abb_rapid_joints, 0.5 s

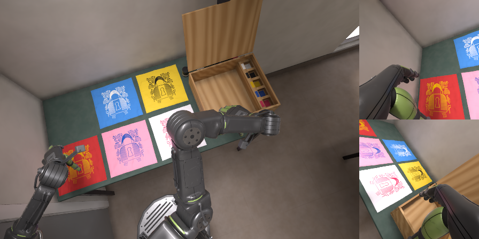R joints 141 23 77 110 75 92 45, 156 -569 291, 0 0 -100, 100 0 0, 96, tips 15 -12 123, 21 106 124, 4 106 125, -13 107 122, -28 104 102. L joints 97 11 -73 89 60 -99 70, 529 -23 311, 0 0 -100, -100 0 0, 96, tips 15 12 123, 21 -106 124, 4 -106 125, -13 -107 122, -28 -104 102. Torso joints 412. Base. Camera 93 -239 1194, 24 -21 -95, -72 -69 -3
T_ROB_R: MoveAbsJ [141.3,23.4,77.5,110.3,75.4,91.6,44.7], vmax, fine, tool0;
T_ROB_R: g_MoveTo 96.0;
T_ROB_R: Set_thumb [14.9,-12.0,123.1];
T_ROB_R: Set_index [21.1,105.6,124.2];
T_ROB_R: Set_middle [3.9,106.3,125.3];
T_ROB_R: Set_ring [-12.6,106.7,121.6];
T_ROB_R: Set_little [-28.1,104.4,102.2];
T_ROB_L: MoveAbsJ [96.7,11.2,-72.8,88.5,59.7,-98.5,70.5], vmax, fine, tool0;
T_ROB_L: g_MoveTo 96.0;
T_ROB_L: Set_thumb [15.0,12.0,123.1];
T_ROB_L: Set_index [21.1,-105.6,124.2];
T_ROB_L: Set_middle [4.0,-106.2,125.3];
T_ROB_L: Set_ring [-12.6,-106.9,121.5];
T_ROB_L: Set_little [-28.2,-104.4,102.2];
Set_torso [411.7];
Set_base [0.0,0.0,0.0];

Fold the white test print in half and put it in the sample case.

T_ROB_R: MoveAbsJ [141.2,23.8,77.8,109.7,75.5,91.5,45.0], vmax, fine, tool0;
T_ROB_L: MoveAbsJ [96.8,10.7,-73.0,87.9,59.6,-98.5,70.4], vmax, fine, tool0;
Set_base [14.2,-52.6,-5.1];
